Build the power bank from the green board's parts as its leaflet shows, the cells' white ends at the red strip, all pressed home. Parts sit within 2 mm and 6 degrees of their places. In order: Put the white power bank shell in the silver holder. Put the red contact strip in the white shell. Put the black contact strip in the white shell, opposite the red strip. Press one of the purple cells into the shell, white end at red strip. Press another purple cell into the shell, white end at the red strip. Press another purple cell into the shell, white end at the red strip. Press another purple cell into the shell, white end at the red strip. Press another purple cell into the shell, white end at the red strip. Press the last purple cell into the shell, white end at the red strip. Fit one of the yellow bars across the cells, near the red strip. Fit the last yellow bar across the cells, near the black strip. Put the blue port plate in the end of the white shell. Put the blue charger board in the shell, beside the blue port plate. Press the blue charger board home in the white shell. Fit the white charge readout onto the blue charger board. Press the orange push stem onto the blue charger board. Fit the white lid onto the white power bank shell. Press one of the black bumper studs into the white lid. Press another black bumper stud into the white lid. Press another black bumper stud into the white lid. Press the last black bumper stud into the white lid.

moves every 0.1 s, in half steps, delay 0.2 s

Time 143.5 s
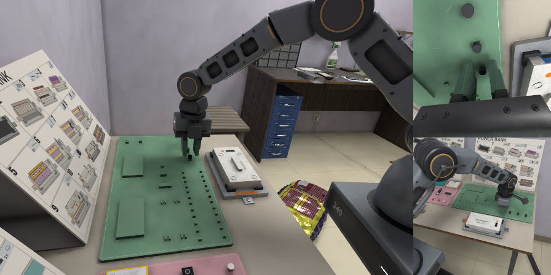C526 R497590409500600500597500523023e561494380

R500504500
hold
R500500500500500500477
hold
hold
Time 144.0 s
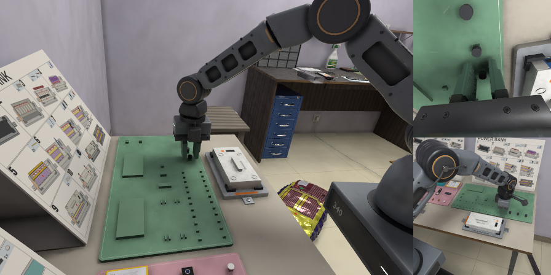C526 R497592409500600500597500523023e561495380

hold
hold
hold
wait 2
R500486500
R503472497
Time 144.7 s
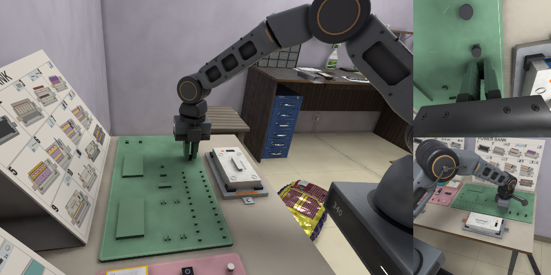C526 R497592409500600500597500523010e561495380

R517460483
R529458467
R545464451
R555476442
R559484437
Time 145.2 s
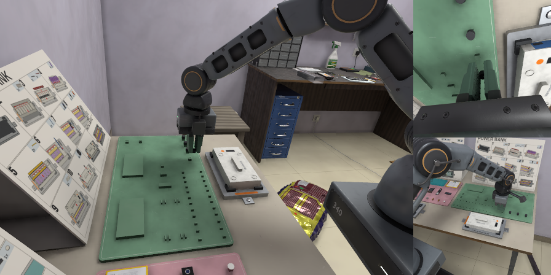C526 R503582402499600500597501523010e568485375

R559492437
R560498436
R558504439
R549512449
R536518462
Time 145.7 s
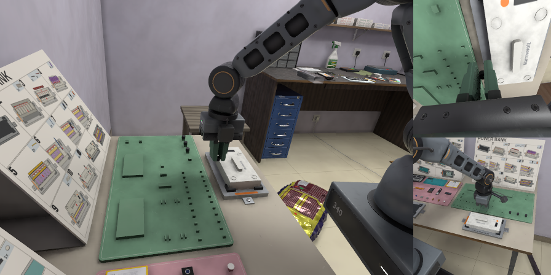C526 R518580386499600500597501523010e580475366

R520518478
R506512492
R501508498
hold
hold
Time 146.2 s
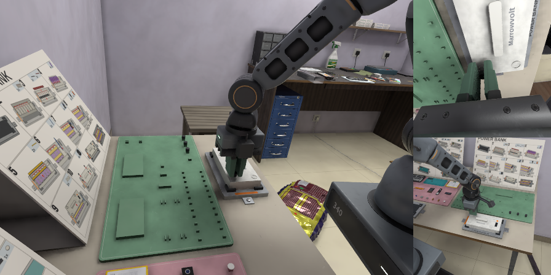C526 R524584379500600500597500523010e581474364

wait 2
R499500502
R499502502
R500504500
R500506500
R500510500
R500510500
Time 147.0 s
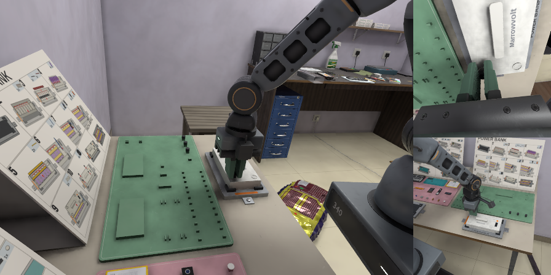C526 R524585379500600500597500523010e581474365

R500512500
R500514500
R500514500
hold
hold
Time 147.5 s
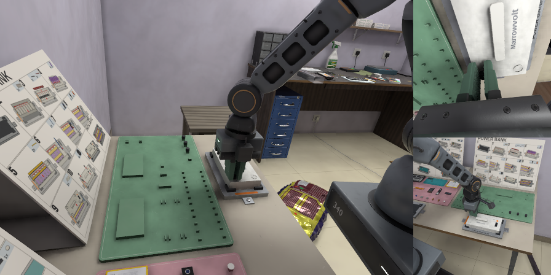C526 R524586379499600500597501523011e580475365

R500504500
R500498500500500500510
R500498500500500500509
hold
hold
R500498500
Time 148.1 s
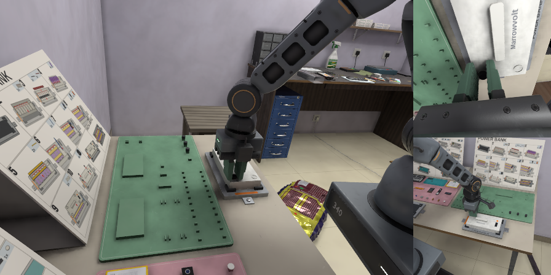C526 R524586379500600500597500523021e580474365

R499486502
R494476508
R480474528
R464478548500500500503
R455486559
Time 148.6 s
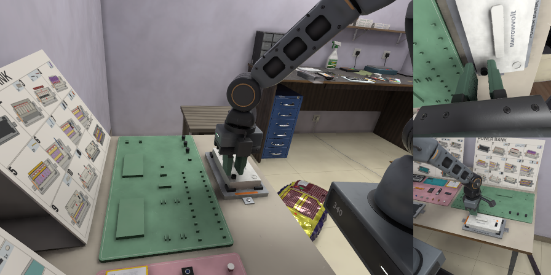C526 R521581384500600500597500523020e581474365

R451494563
R451498566
R451500566
R450504565
R450508565
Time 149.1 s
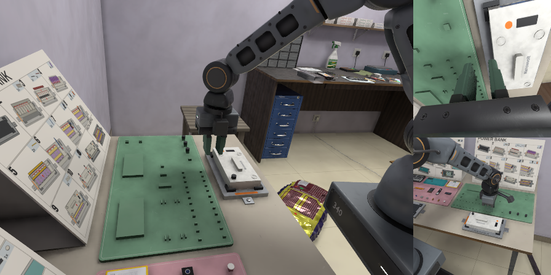C526 R508580402500600500597500523023e573481373

R450512565
R454516563
R461526551
R473530537
R485524519
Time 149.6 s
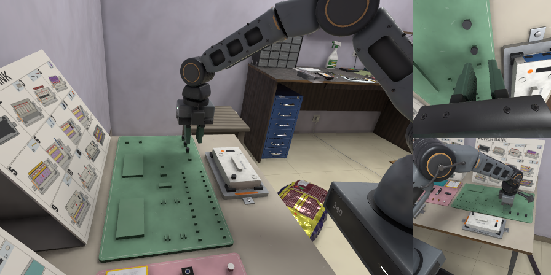C526 R496584417500600500597500523023e563494383

R496516505
R500508500
hold
hold
hold
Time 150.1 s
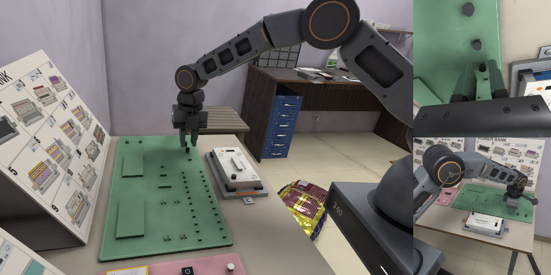C526 R494588419500600500597500523023e560498385

hold
R498504499
R498510499
R500516500
R500516500
R500514500
R500508500
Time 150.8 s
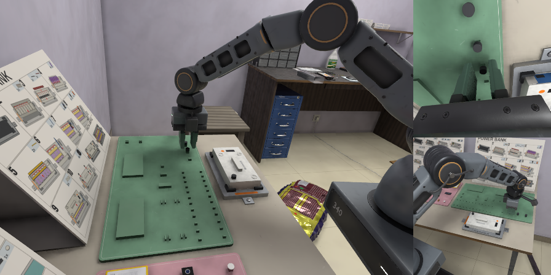C526 R494590419500600500597500523023e560499385

R500504500
R501502498500500500478
R500500500
hold
hold
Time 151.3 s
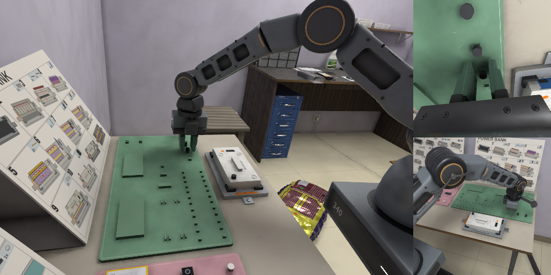C526 R494592419500600500597500523023e559500385

hold
hold
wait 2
R501486498
R504472498
R517460485
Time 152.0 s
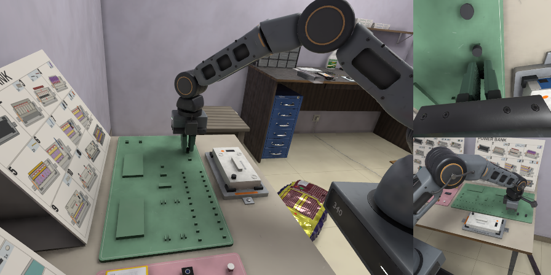C526 R494592419500600500597500523010e560499385

R534454471
R556458453
R572470440
R577480434
R580488431
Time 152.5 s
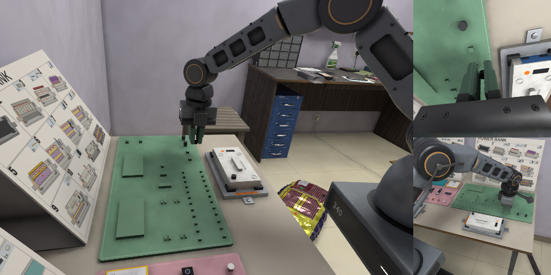C526 R504581411499600500597501523010e570485378

R581494432
R581498432
R578506432
R575512437
R558518451
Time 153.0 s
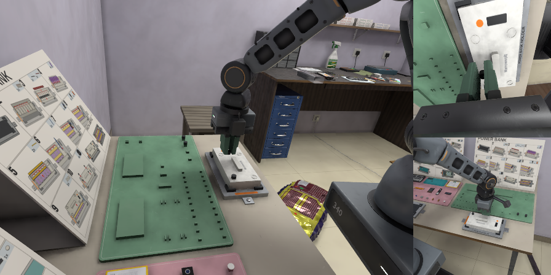C526 R528579390499600500597501523010e586472367

R541522466
R522520482
R508516494
hold
hold
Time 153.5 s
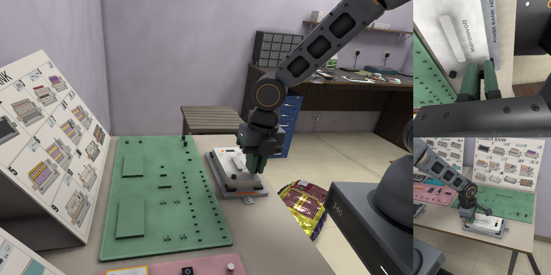C526 R538584382500600500597500523010e590470364

hold
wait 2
R500502500
hold
R498504499
R500506500
